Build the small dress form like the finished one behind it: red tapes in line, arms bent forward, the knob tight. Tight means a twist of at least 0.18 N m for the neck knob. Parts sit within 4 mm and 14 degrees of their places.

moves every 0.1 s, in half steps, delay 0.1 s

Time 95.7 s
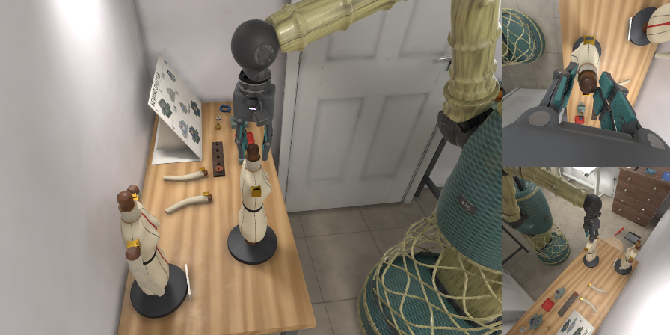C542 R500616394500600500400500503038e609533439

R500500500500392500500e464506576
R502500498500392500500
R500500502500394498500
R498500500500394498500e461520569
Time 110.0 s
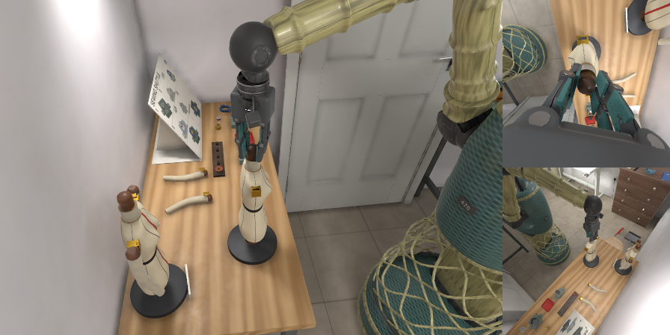C542 R500617394500600500404500529034e609534436

R500500500
hold
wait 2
R500498500
hold
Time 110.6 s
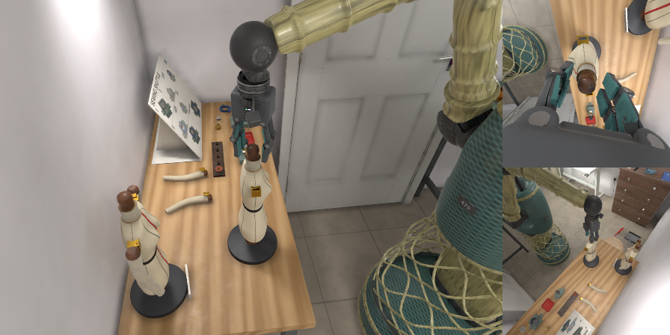C542 R500617395500600500404500530051e609534436

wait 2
R500502498
R500502498500500500463
hold
R500500500
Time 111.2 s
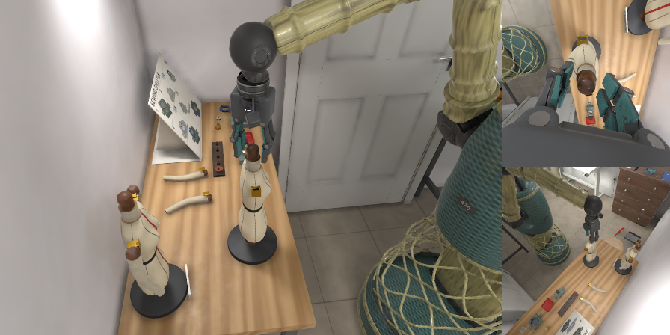C542 R500617394501600500404500530045e609534435

hold
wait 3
R500500500500502500500
R500500500500504500500
R500500500500506500500
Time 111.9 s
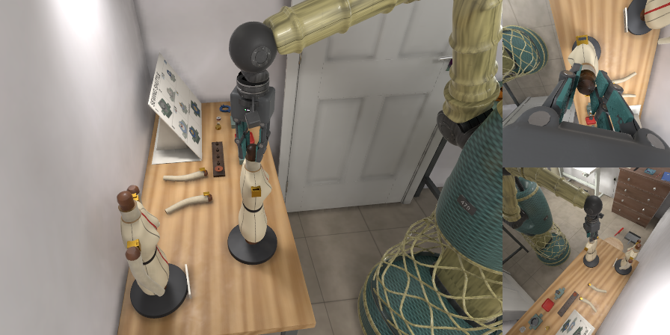C542 R499617394500600500405500530026e609534435

R500500500500506500500
R500500500500506500500
R500500500500506500500
hold
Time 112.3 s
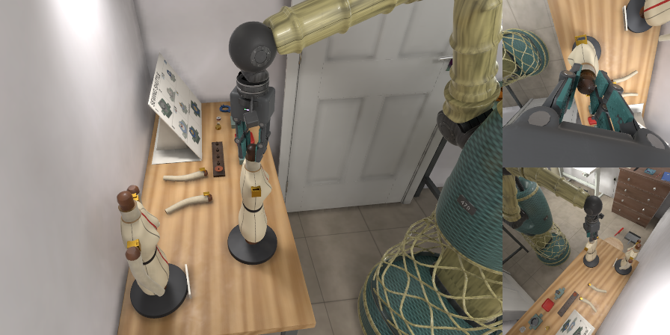C542 R499617395501600500406501534026e609534435

hold
R500500500500504500500
R500500498500506500500
R500500498500508500500
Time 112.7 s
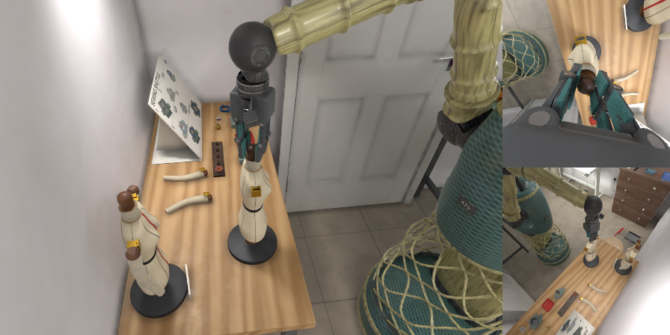C542 R499617395501600500407501536026e609534434

hold
R500500500500506500500
R500500500500506500500
hold
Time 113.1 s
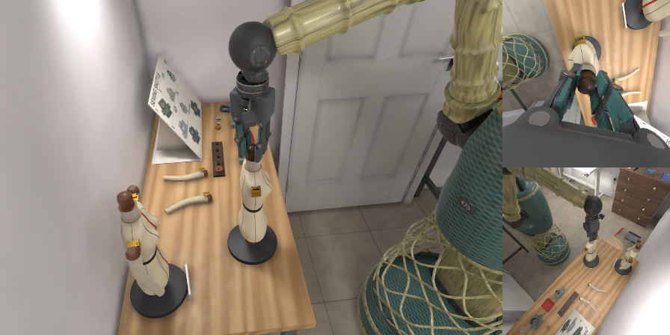C542 R499617395501600500408501539026e610534434

hold
R500500498500504502500
R500500498500506502500
hold
R500500498502504500500
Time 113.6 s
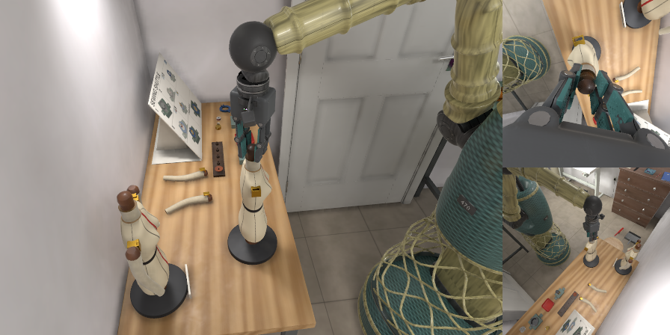C542 R499617395500600500409500541026e610534433

hold
hold
R500500500500502500525
hold
